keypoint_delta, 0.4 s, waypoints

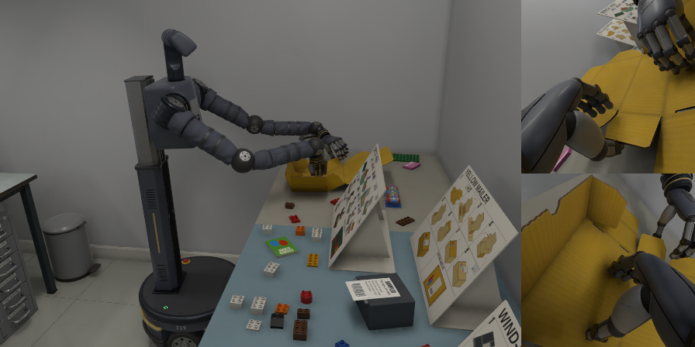R 205 711 1746, 3 100 1, 18 -2 98, 89, tips 15 -7 124, 21 98 125, 5 97 125, -13 99 122, -28 98 106. L 332 669 1903, 35 82 -45, -24 55 80, 48, tips 14 -14 124, 21 -77 125, 4 -78 125, -13 -78 122, -28 -80 109. Base. Camera 726, -2 36 93, 100 5 0

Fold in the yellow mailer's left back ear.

R502531499495497512490501481t500513502i500500500m497514501r500500500l500501500 L481464439492505530486534535t501490499i500505500m500503500r500506500l500506500 B500500500
